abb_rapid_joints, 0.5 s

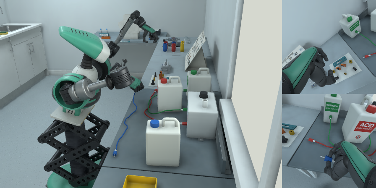R joints 126 6 -94 123 -117 82 -37, 365 169 905, 3 46 -89, 98 -17 -6, 3, tips 18 33 106, 19 58 107, 7 45 62, -10 42 56, -22 41 51. L joints -2 95 71 100 95 -104 16, 419 439 1149, 0 0 -100, -100 -1 0, 18, tips 17 -24 106, 17 -70 108, 6 -44 74, -10 -40 66, -21 -39 59. Torso joints 136. Base. Camera 675 -1400 1600, -16 90 -41, 99 17 -2
T_ROB_R: MoveAbsJ [126.1,5.7,-94.0,123.1,-116.5,82.0,-37.2], vmax, fine, tool0;
T_ROB_R: g_MoveTo 3.3;
T_ROB_R: Set_thumb [17.6,33.4,106.4];
T_ROB_R: Set_index [19.3,58.5,107.2];
T_ROB_R: Set_middle [6.5,44.9,62.2];
T_ROB_R: Set_ring [-9.7,41.5,56.4];
T_ROB_R: Set_little [-21.9,41.4,51.2];
T_ROB_L: MoveAbsJ [-2.4,95.2,70.7,100.3,95.3,-104.3,15.8], vmax, fine, tool0;
T_ROB_L: g_MoveTo 18.1;
T_ROB_L: Set_thumb [17.1,-23.8,106.2];
T_ROB_L: Set_index [16.8,-70.3,107.6];
T_ROB_L: Set_middle [6.4,-43.5,74.3];
T_ROB_L: Set_ring [-10.1,-39.8,66.1];
T_ROB_L: Set_little [-21.2,-39.5,59.0];
Set_torso [135.7];
Set_base [0.0,0.0,0.0];

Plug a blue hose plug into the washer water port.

T_ROB_R: MoveAbsJ [127.0,20.8,-94.1,129.9,-109.9,88.9,-29.7], vmax, fine, tool0;
T_ROB_R: g_MoveTo 0.0;
T_ROB_R: Set_thumb [20.1,49.3,96.1];
T_ROB_R: Set_index [21.3,43.4,99.2];
T_ROB_R: Set_middle [6.6,45.0,62.2];
T_ROB_R: Set_ring [-10.7,43.4,55.5];
T_ROB_R: Set_little [-21.3,40.7,51.2];
T_ROB_L: MoveAbsJ [-2.6,95.0,70.6,100.5,95.2,-104.2,15.8], vmax, fine, tool0;
T_ROB_L: g_MoveTo 18.4;
T_ROB_L: Set_thumb [17.0,-23.8,106.2];
T_ROB_L: Set_index [16.8,-70.1,107.6];
T_ROB_L: Set_middle [6.4,-43.8,74.7];
T_ROB_L: Set_ring [-10.3,-40.4,66.3];
T_ROB_L: Set_little [-20.9,-39.5,59.1];
Set_torso [136.8];
